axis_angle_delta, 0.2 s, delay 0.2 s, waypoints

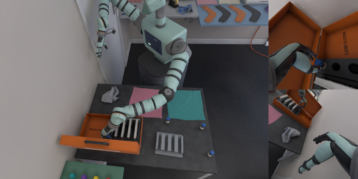R 430 -177 274, 0 0 -100, 86 50 0, 81, tips 13 -10 103, 18 89 104, 3 90 105. L 710 315 100, 5 -1 -100, -100 0 -5, 27, tips 13 -20 105, 18 -59 105, 3 -59 105. Base. Camera 709 720 1010, -29 -52 -80, -82 57 -8

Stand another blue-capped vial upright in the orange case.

right position: 0.0 0.0 0.0; thumb: 0.0 0.0 0.0; index: 0.0 0.0 0.0
left position: 0.0 0.0 3.0; rotation: 0.98 -0.15 0.10 0.7; gripper: 2.6; thumb: 0.0 0.0 0.0; index: 0.0 0.0 0.0; middle: 0.0 0.0 0.0
base: 0.0 0.0 -0.1
